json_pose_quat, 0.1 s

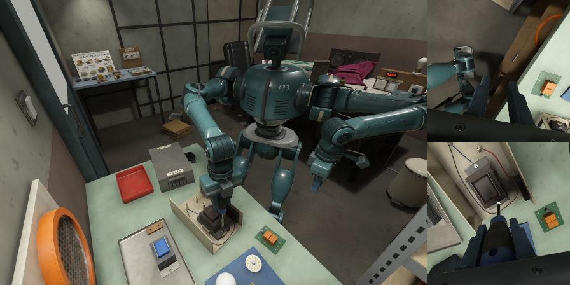R 570 2 169, 0 1 -100, -81 59 1, 32. L 369 253 172, -1 0 -100, 97 -26 -1, 26. Base. Camera 925 177 662, -73 -40 -56, -46 89 -3
{"right": {"position": [0.570, 0.002, 0.169], "rotation": [0.001, -0.453, 0.892, 0.007], "gripper": 0.032}, "left": {"position": [0.369, 0.253, 0.172], "rotation": [0.003, -0.793, -0.609, 0.003], "gripper": 0.026}, "base": [0.000, 0.000, 0.000]}

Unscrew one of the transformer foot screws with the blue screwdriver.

{"right": {"position": [0.568, 0.003, 0.170], "rotation": [0.003, -0.212, 0.977, 0.006], "gripper": 0.000}}
